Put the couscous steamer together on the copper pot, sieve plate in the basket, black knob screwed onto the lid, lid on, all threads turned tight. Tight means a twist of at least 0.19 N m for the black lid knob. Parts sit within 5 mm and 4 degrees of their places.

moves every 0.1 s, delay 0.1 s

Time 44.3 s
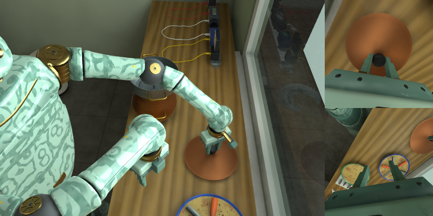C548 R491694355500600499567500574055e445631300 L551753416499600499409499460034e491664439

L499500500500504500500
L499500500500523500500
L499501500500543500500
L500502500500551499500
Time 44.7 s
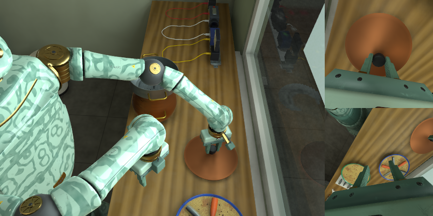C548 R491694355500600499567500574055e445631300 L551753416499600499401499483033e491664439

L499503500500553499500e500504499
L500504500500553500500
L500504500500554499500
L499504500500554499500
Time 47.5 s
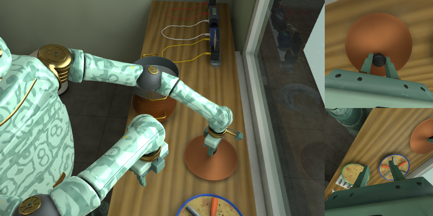C548 R491694355500600499567500574055e445631300 L551754416500600500445500416033e488673440

hold
L499502501
L499500501500499500515
hold
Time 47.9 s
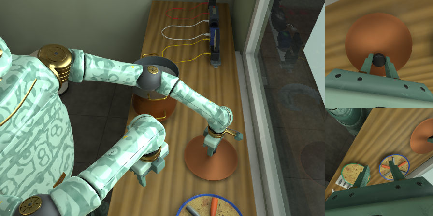C548 R491694355500600499567500574055e445631300 L551754416500600500444500417033e488673441

hold
L499499500
L499499500500496500500
L500499500500478500500
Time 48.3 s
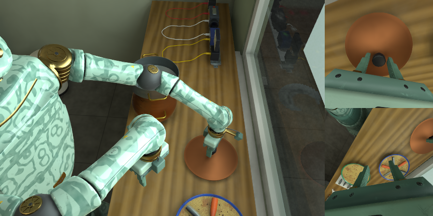C548 R491694355500600499567500574055e445631300 L551754416500600500446500416048e488673441

L500499500500458500500e501496500
L499500500500448500500
L499499500500446500500
L499500500500446500500
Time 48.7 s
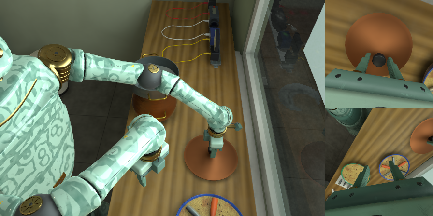C548 R491694355500600499567500574055e445631300 L551754416500600500506500400048e488672441

L500500500500447500500
L499500500500447500500e502496497
L499499500500447500500
L500499500500446500500
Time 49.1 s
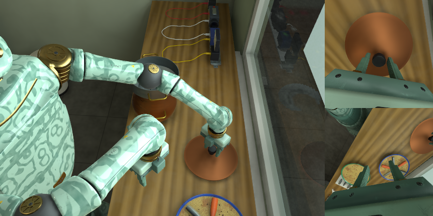C548 R491694355500600499567500574055e445631300 L551754416500600500577500436048e489671441

L499500500500446501500
L500499500500447501500
L500499500500447500500e502495500
L499500500500446500500
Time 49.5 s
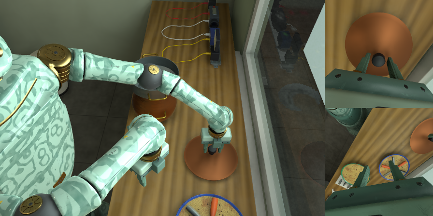C548 R491694355500600499567500574055e445631300 L551754416499600500599501512048e489670440

L499499500500447500500
L499499500500447500500
L499500500500447500500
L500500500500447500500e501496497
